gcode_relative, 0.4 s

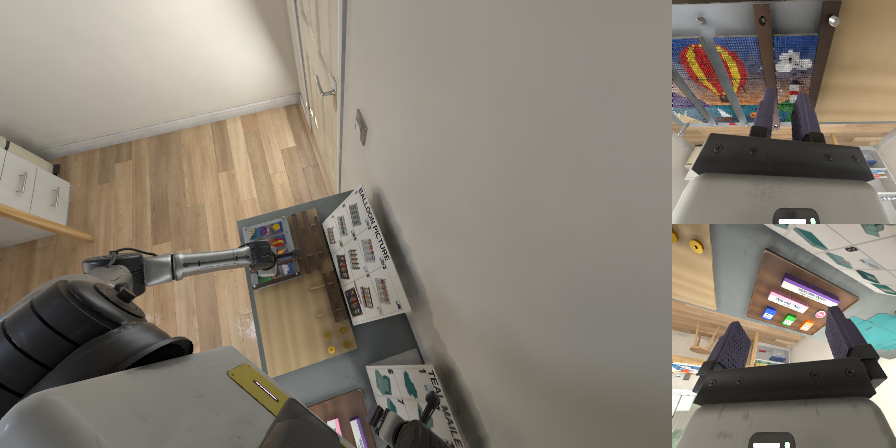R 74 -210 1077, -20 7 -98, -7 -100 -6, 94. L 229 323 896, 0 0 -100, -78 -63 0, 24. Base. Camera 206 31 1794, 30 20 -93, 56 -83 0

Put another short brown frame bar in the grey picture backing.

T2 G91 G1 X24.4 Y-98.0 Z2.7 A0.2 B0.0 C-37.7 S23.9
